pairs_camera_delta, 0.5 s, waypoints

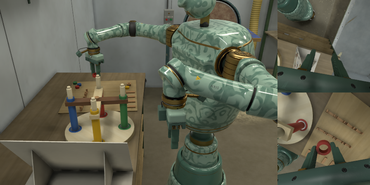R -241 -105 1438, 1 89 45, -70 -31 64, 37. L 103 141 772, 3 90 44, 5 44 -90, 44. Base. Camera 769, -2 -89 -45

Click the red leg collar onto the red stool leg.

R: position x=+29 y=-9 z=-139 rotation rx=-0.2 ry=+0.1 rz=-0.5 grip=-37 | L: position x=+0 y=+0 z=+0 grip=+1 | base forward=+0 left=+0 turn_left=+0.0
